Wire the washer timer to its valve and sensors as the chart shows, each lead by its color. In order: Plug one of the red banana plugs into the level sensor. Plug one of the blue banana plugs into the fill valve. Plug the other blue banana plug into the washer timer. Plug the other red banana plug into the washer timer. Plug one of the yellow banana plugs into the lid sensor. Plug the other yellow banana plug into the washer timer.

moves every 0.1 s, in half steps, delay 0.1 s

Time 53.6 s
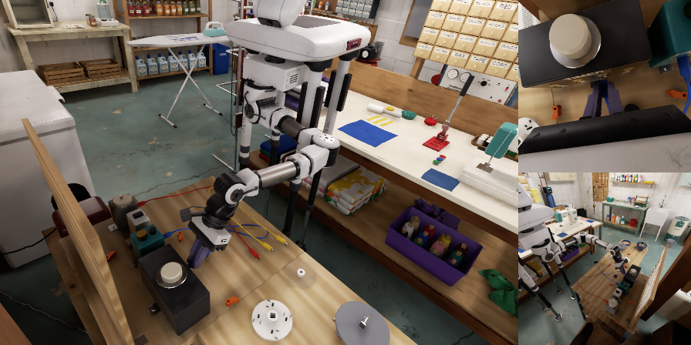C535 R471664372464587466432500573013e561614450

R489500489
R487500489
R486500486
R486500486
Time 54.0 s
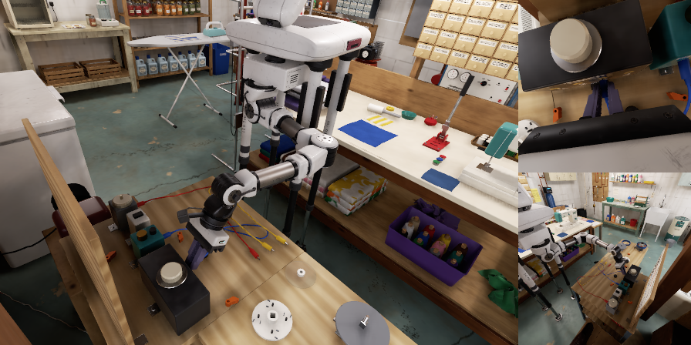C535 R470664371464587467432500573013e559614449

hold
R489500489
R491500490
R494500493
R497500497
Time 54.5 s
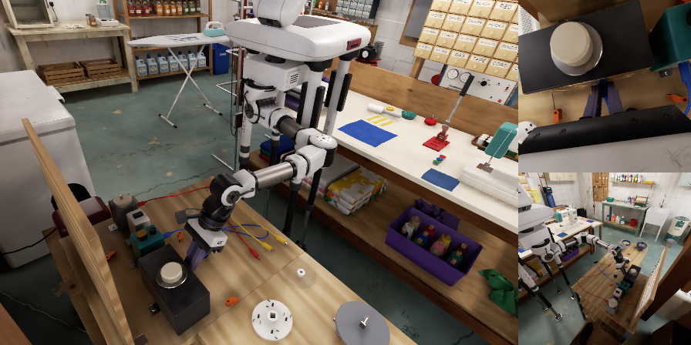C535 R470664371464587467432500573013e558614449

R500500500
R501500503
hold
hold
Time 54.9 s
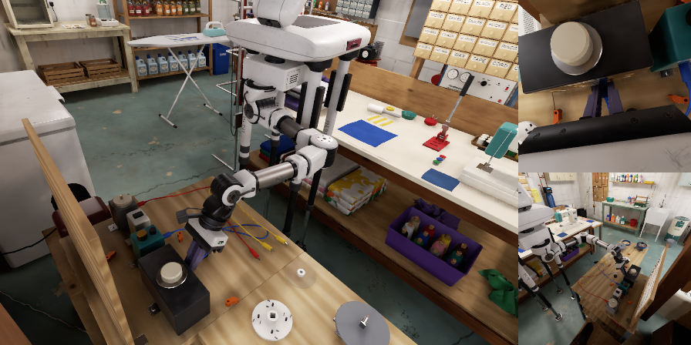C535 R470664371464586465432501573013e559614449

R501500503500500500516
hold
hold
hold
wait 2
